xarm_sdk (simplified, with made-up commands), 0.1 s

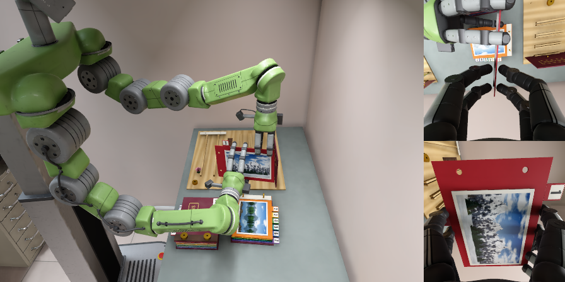R 559 -56 245, 33 94 0, -4 1 100, 126, tips 18 -77 144, 18 76 145, -18 76 145, -18 -77 145. L 633 -86 314, -1 -4 -100, 30 95 -4, 8, tips 18 14 146, 18 -11 146, -18 -12 146, -18 12 146. Base. Camera 465 -847 904, 0 82 -57, 100 -5 -7
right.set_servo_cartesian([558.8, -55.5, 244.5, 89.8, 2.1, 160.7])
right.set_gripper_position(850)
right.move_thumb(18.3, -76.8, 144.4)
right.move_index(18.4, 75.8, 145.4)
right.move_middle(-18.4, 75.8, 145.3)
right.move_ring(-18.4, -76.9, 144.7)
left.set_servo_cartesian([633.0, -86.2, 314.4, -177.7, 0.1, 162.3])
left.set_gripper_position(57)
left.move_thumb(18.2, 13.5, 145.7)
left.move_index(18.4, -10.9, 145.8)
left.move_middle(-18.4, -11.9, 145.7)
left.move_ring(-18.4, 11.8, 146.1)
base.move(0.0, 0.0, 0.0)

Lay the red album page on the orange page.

right.set_servo_cartesian([558.9, -55.5, 244.8, 89.9, 2.1, 160.7])
right.set_gripper_position(819)
right.move_thumb(18.3, -64.8, 148.2)
right.move_index(18.4, 55.0, 151.4)
right.move_middle(-18.4, 54.1, 151.3)
right.move_ring(-18.4, -52.9, 151.7)
left.set_servo_cartesian([633.0, -86.1, 314.4, -177.8, 0.1, 162.4])
left.set_gripper_position(183)
left.move_thumb(18.2, 21.9, 146.7)
left.move_index(18.4, -21.6, 146.9)
left.move_middle(-18.4, -21.6, 146.8)
left.move_ring(-18.4, 21.5, 147.3)
